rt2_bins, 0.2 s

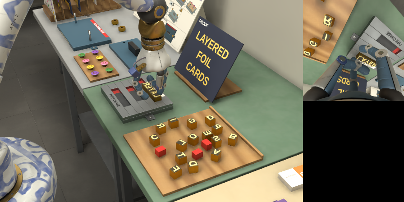R 558 -46 61, 1 1 -100, 38 93 1, 36, tips 0 29 103, 21 12 147, -21 12 147. Base. Camera -187 -708 689, 62 56 -54, 65 -76 -4

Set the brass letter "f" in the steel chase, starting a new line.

0 100 92 128 127 128 136 191 128 128 128 128 128 128 128 128 128 128 128 128
